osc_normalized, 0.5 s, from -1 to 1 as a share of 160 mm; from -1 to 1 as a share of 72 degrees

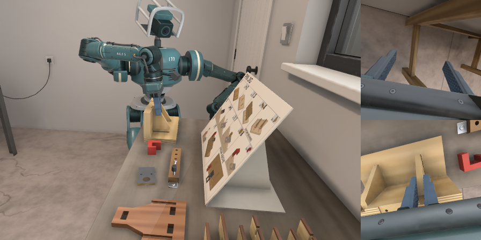R 548 -86 943, 4 15 -99, 95 -30 -1, 11. L 300 322 639, 49 10 -87, 83 -36 43, 88. Base. Camera 1361 -238 1240, -89 26 -37, 27 96 5

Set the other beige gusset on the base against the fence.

[-0.002, -0.003, -0.136, 0.000, 0.000, 0.000, 1.00, 0.000, 0.000, 0.000, 0.000, 0.000, 0.000, -0.61, 0.000, 0.000, 0.000]
